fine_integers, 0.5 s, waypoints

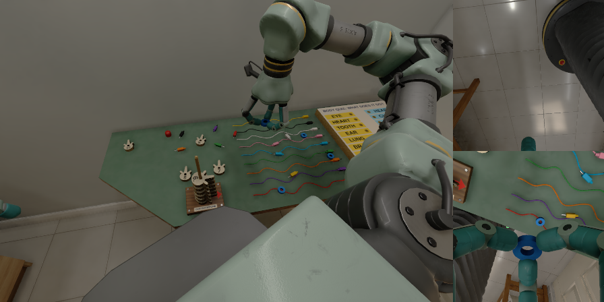R 341 -346 256, 0 0 -100, -49 -87 0, 20, tips 0 -19 132, 15 8 132, -15 8 132. L 348 240 339, 0 0 -100, 0 -100 0, 142, tips 0 82 147, 71 -41 147, -71 -41 147. Base. Head -34 50. Camera 88 -44 598, 53 -36 -77, -56 -83 0
34133,-34626,25612,30372,-7998,-1,1976,0,-1941,13249,1519,767,13222,-1516,815,13217,34821,23971,33942,-31405,-14,-5,14210,0,8200,14657,7109,-4105,14653,-7109,-4104,14653,0,0,0,-5986,8768

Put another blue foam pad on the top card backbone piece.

35924,-13824,27917,30428,-8020,18,469,0,-1790,13181,1292,670,13109,-1148,625,13039,34815,24122,33928,-31415,-15,-2,14210,0,8202,14656,7109,-4105,14653,-7109,-4104,14653,10,13,1,-5986,8768
